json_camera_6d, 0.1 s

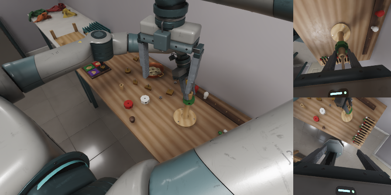R 58 -50 455, 5 68 74, 85 36 -39, 128. L 223 -14 803, 29 83 48, 76 -51 41, 44. Base. Camera 803, -5 -67 -74
{"right": {"position": [0.058, -0.050, 0.455], "rotation": [0.525, -0.644, 0.557, 0.850, 0.360, -0.385], "gripper": 0.128}, "left": {"position": [0.223, -0.014, 0.803], "rotation": [-0.585, -0.246, 0.773, 0.757, -0.507, 0.412], "gripper": 0.044}, "base": [0.000, 0.000, 0.000]}

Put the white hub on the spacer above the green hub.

{"right": {"position": [0.058, -0.050, 0.455], "rotation": [0.525, -0.645, 0.556, 0.850, 0.359, -0.386], "gripper": 0.128}, "left": {"position": [0.209, -0.030, 0.808], "rotation": [-0.579, -0.251, 0.776, 0.763, -0.501, 0.408], "gripper": 0.044}, "base": [0.000, 0.000, 0.000]}
